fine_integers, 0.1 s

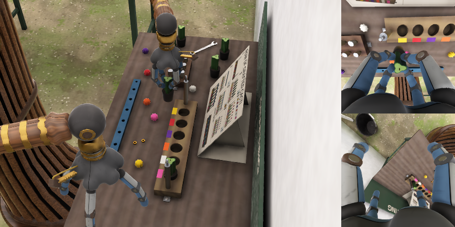R 558 -595 380, 0 0 -100, 0 100 0, 195, tips 0 -110 179, 109 0 179, 0 109 179, -109 0 179. L 602 112 181, 0 1 -100, 69 -72 -1, 28, tips 0 23 179, 24 1 179, 0 -24 179, -24 0 179. Base. Camera 858 -1196 1328, -13 69 -71, 99 17 -2
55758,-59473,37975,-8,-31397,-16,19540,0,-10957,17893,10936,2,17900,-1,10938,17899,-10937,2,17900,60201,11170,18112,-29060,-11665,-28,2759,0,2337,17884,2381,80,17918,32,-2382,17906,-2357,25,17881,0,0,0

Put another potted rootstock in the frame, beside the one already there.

55746,-59454,37983,-7,-31412,-15,19540,0,-10955,17894,10935,2,17900,-1,10935,17900,-10935,2,17900,61479,5965,17729,-29066,-11808,-90,1302,0,1905,17714,1562,124,17520,71,-1680,17601,-1540,9,17546,3,-1,-1
